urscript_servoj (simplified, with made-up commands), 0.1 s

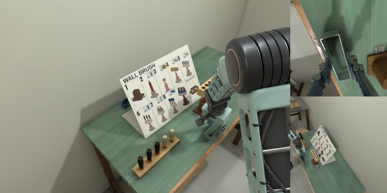R joints 20 28 -24 123 -12 19 60, 337 -353 35, 1 -34 -94, 100 2 0, 36. Torso joints 274. Base. Camera 139 225 751, 56 -47 -69, -68 -73 -5
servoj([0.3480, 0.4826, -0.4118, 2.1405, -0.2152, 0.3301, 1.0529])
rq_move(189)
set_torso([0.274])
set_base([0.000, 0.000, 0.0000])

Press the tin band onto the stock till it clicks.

servoj([0.3578, 0.4267, -0.4095, 2.1017, -0.2128, 0.4183, 1.0230])
rq_move(210)
